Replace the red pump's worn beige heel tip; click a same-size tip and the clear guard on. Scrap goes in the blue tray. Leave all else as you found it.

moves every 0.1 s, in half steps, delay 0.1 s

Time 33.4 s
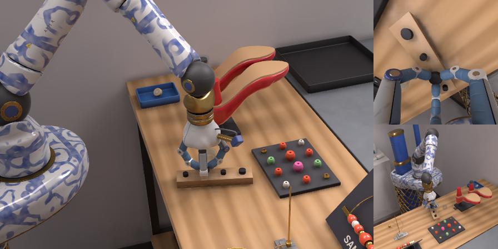C533 R496705518500600500413500451020t500482631i516509631m484509631e440592549

hold
hold
hold
R500484500500500498500
R500466502501500494500
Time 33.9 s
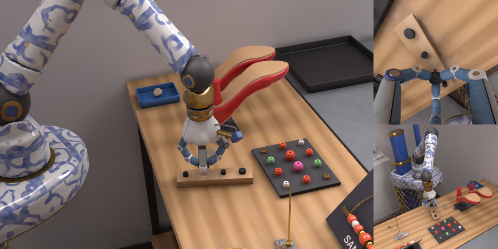C533 R496703518500600500413500451020t500482631i516509631m484509631e439591549

R498444511501500485500
R500430522504500479500
R504422538504500471500
R506422550505500466500
R507424564505500466500
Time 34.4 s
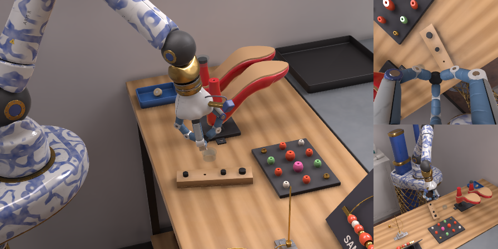C533 R497686524519598503415518451020t500482631i516509631m484509631e424581547

R508430572504500471500
R512436581502500489500i478487480m522486479
R518442586500500508500e490506541
R520450590497500525500t500517487i477486478m523485477e522524567
R518458590495498534500t500520484i474485473m526483472
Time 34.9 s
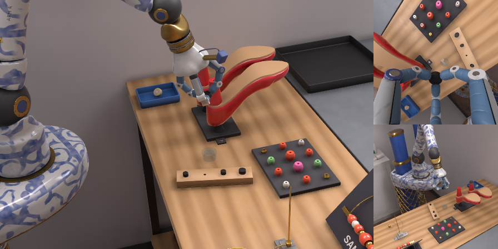C533 R501669545530595505417528451020t500482631i516509631m484509631e408574546

R518466588495498536500t500522482i472484469m528482468
R518476586497498533500t500523481i471483467m529482466
R516490570497500527500
R513504553498500519500i472483468m529482467
R506516529500500510500
